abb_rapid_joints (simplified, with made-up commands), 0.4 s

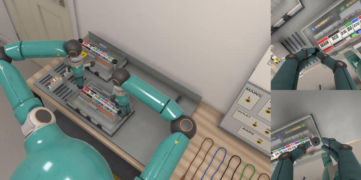R joints 129 27 -66 95 101 -99 -156, 398 92 119, 0 0 -100, -27 -96 0, 29, tips 0 -23 145, 12 23 147, -12 22 146. L joints 91 109 -45 127 -68 93 -76, 381 342 113, 0 0 -100, -53 -85 1, 3, tips 0 10 146, 12 -11 147, -12 -9 147. Torso joints 354. Base. Camera -75 -328 1126, 48 35 -80, 65 -76 6
T_ROB_R: MoveAbsJ [128.5,27.4,-66.4,95.3,101.4,-99.2,-156.2], v10, fine, tool0;
T_ROB_R: g_MoveTo 28.6;
T_ROB_R: Set_thumb [0.0,-23.2,145.2];
T_ROB_R: Set_index [11.5,22.6,147.0];
T_ROB_R: Set_middle [-11.5,22.5,146.4];
T_ROB_L: MoveAbsJ [91.2,109.0,-45.5,126.5,-67.5,92.7,-76.0], v10, fine, tool0;
T_ROB_L: g_MoveTo 2.9;
T_ROB_L: Set_thumb [0.0,10.2,145.5];
T_ROB_L: Set_index [11.5,-10.7,146.7];
T_ROB_L: Set_middle [-11.5,-9.0,146.7];
Set_torso [353.6];
Set_base [0.0,0.0,0.0];

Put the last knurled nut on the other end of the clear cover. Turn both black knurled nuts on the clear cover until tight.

T_ROB_R: MoveAbsJ [128.5,27.3,-66.5,95.0,101.4,-99.2,-156.4], v10, fine, tool0;
T_ROB_R: g_MoveTo 28.8;
T_ROB_R: Set_thumb [0.0,-22.5,145.2];
T_ROB_R: Set_index [11.5,23.0,146.7];
T_ROB_R: Set_middle [-11.5,22.4,146.5];
T_ROB_L: MoveAbsJ [103.1,109.5,-59.3,127.9,-69.2,91.0,-130.5], v150, fine, tool0;
T_ROB_L: g_MoveTo 9.8;
T_ROB_L: Set_thumb [0.0,16.1,147.6];
T_ROB_L: Set_index [11.5,-9.4,146.4];
T_ROB_L: Set_middle [-11.5,-12.5,148.1];
